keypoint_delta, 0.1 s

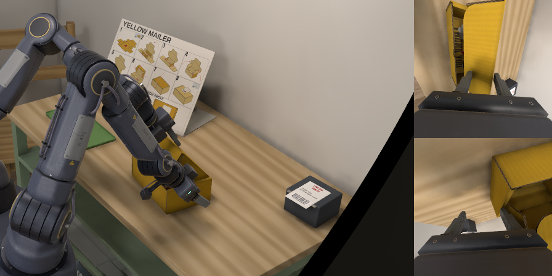R 43 1075 1503, 50 72 48, -52 -20 83, 80. L -43 992 1586, 46 84 29, 71 -54 45, 50. Base. Camera 1161, 3 51 86, 100 -7 0

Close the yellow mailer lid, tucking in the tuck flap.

R499506502498500498502507491 L493524497515476509523490515 B500500500
